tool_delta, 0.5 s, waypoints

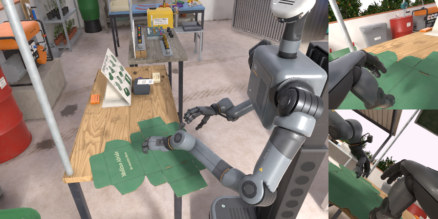R 128 773 1018, -69 66 -29, -61 -75 -26, 73, tips 17 2 124, 28 92 125, 6 92 125, -17 92 121. L -73 798 874, -16 86 48, 98 21 -4, 53, tips 17 -12 123, 27 -81 124, 6 -81 125, -16 -81 121. Base. Camera 1655, -2 55 83, 100 3 0

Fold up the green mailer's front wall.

R499498502501500500499t500500500i500501500r500500500 L500499502500500500500t500500500i500500500m500500500r500500500 B500500500
